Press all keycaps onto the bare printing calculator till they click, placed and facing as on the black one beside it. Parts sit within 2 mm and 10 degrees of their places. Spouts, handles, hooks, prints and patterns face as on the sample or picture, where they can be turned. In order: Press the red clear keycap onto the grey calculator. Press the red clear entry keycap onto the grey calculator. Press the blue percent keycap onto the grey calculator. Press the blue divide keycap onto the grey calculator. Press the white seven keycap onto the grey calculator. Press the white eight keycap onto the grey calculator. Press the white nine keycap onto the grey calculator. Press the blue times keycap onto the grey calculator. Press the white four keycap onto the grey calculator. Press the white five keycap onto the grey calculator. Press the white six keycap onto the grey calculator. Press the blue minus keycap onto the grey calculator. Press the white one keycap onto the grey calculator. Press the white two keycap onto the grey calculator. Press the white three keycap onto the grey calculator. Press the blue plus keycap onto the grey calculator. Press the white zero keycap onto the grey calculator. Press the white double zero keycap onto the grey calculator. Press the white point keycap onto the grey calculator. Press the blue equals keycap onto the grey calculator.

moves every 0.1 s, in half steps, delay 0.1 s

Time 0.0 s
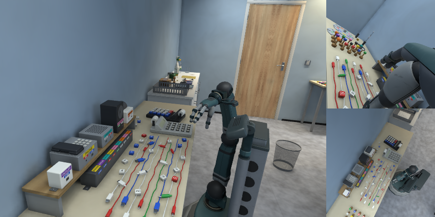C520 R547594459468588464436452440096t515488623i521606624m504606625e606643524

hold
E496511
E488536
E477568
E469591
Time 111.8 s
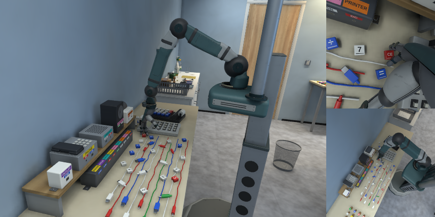C520 R491633521547580462438560550096t520487623i526639602m503613624e521493523

R500406500
R500386500
R499376503500500500500
R493376512500498500500
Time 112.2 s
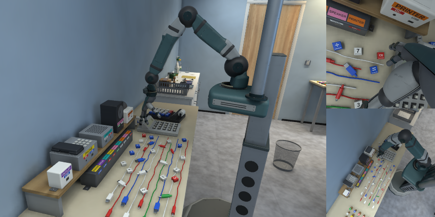C520 R491611521547580463437560549096t520487623i526639602m504613624e533476522

R476386533501492504500
R456404556502484511500
R439440579504478514500
R431476591507474514500
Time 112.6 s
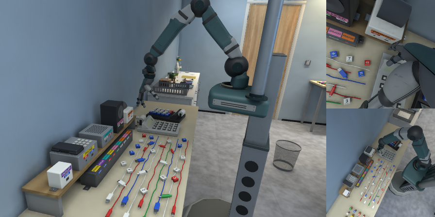C520 R483591532544584470428554544096t520487623i526639602m504613624e543468524

R426502595510472515500
R424510596511472517500
R426512598513470516500
R429516595514470514500
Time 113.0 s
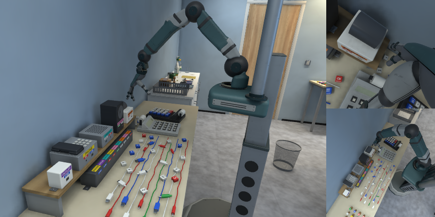C520 R466592553540591486415543531096t520487623i526639602m504613624e536476532

R439534581513476513500
R453556560511482509500
R473578535506488506500
R490592514
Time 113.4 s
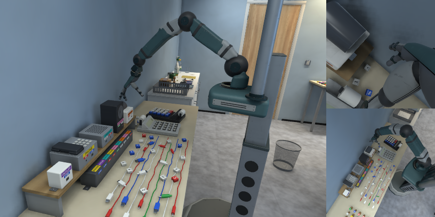C520 R456602567536593498409536521096t520487623i526639602m504613624e528488539

R499600503
R502602499501500502500
R500596500
R500586500
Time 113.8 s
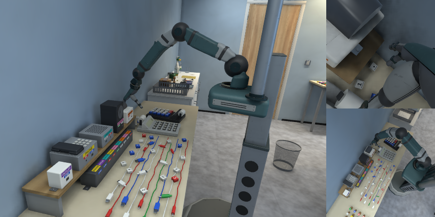C520 R456624567536593498409535520096t520487623i526639602m504613624e522501542

R500560500
R502534499
R502512499
R502504499
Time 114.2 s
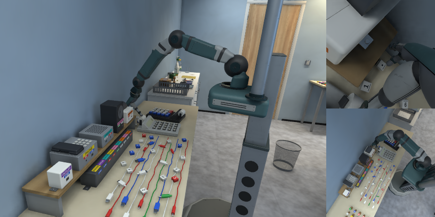C520 R456632567535594498409535521096t520487623i526639602m504613624e519508543

hold
hold
R500504500
R500508500
R498518501
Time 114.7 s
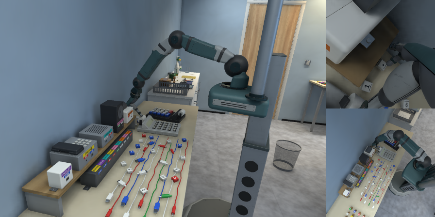C520 R456633567535594498409535521096t520487623i526639602m504613624e519508543

R498526501
R502528499t500505502
R504528499
R509526499t503510504
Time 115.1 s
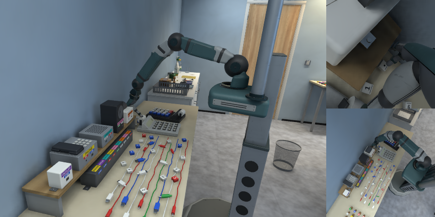C520 R455636567537593498409536520096t520479620i526639602m504613624e518512543

R512522499t504511504
R518522505502502506500
R522520512502504506500t500512504
R527520518502506506500
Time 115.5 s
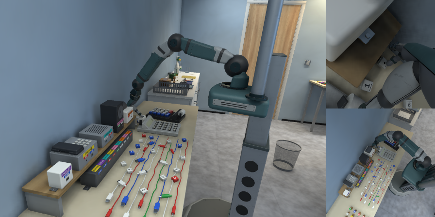C520 R458637569538593497410537522096t525477618i526639602m504613624e519512545

R523514523502506506500t498513505
R522510526503506505500t498512505
R518506524503504505500t498510505
R513504516502504503500t500508504
